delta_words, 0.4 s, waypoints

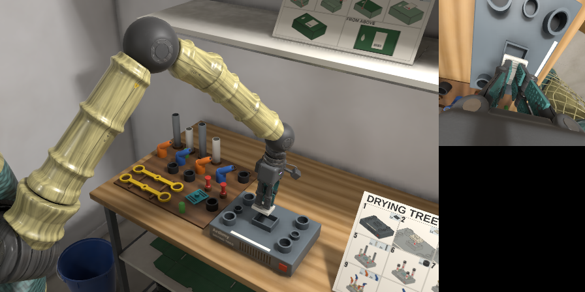R 141 839 998, -13 99 -3, -55 -10 -83, 12. Camera 988, 0 54 84, 100 0 0

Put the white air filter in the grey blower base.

R right 9 down 20 near 9 cw 2 close 4
